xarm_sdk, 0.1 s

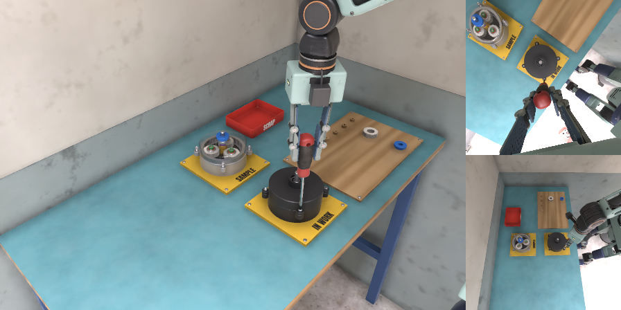R 446 141 1093, 0 0 -100, -66 -75 0, 32. Base. Camera 83 720 1583, 56 -57 -60, -72 -70 -1
arm.set_servo_cartesian([445.9, 141.2, 1092.6, -179.7, -0.1, -41.4])
arm.set_gripper_position(197)
base.move(0.0, 0.0, 0.0)

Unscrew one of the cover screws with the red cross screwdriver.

arm.set_servo_cartesian([444.0, 141.7, 1091.6, -179.7, 0.0, -12.7])
arm.set_gripper_position(1)
